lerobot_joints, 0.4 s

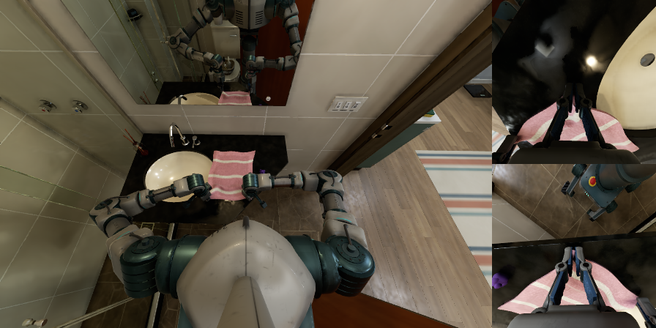R joints 57 23 -92 116 56 -90 50, 308 -19 900, 1 0 -100, -69 73 0, 4. L joints 40 55 -72 129 53 -87 24, 304 212 900, 0 0 -100, 71 70 0, 3. Torso joints 486. Base. Head 0 62. Camera 51 2 1771, 47 0 -88, 0 -100 0
{"right_j1.pos": 57.5, "right_j2.pos": 23.0, "right_j3.pos": -92.0, "right_j4.pos": 115.6, "right_j5.pos": 55.9, "right_j6.pos": -89.8, "right_j7.pos": 49.7, "right_grip.pos": 4, "left_j1.pos": 39.9, "left_j2.pos": 55.4, "left_j3.pos": -72.1, "left_j4.pos": 128.6, "left_j5.pos": 53.3, "left_j6.pos": -87.3, "left_j7.pos": 24.0, "left_grip.pos": 3, "t1.pos": 486.3, "forward.pos": 0.0, "left.pos": 0.0, "turn_left.pos": 0.0, "pan.pos": 0.0, "tilt.pos": 61.9}

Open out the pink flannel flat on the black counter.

{"right_j1.pos": 57.1, "right_j2.pos": 22.6, "right_j3.pos": -92.4, "right_j4.pos": 115.0, "right_j5.pos": 55.9, "right_j6.pos": -90.1, "right_j7.pos": 49.8, "right_grip.pos": 46, "left_j1.pos": 39.8, "left_j2.pos": 55.6, "left_j3.pos": -72.0, "left_j4.pos": 128.6, "left_j5.pos": 53.4, "left_j6.pos": -87.2, "left_j7.pos": 23.9, "left_grip.pos": 46, "t1.pos": 486.0, "forward.pos": 0.0, "left.pos": 0.0, "turn_left.pos": 0.0, "pan.pos": 0.1, "tilt.pos": 61.9}
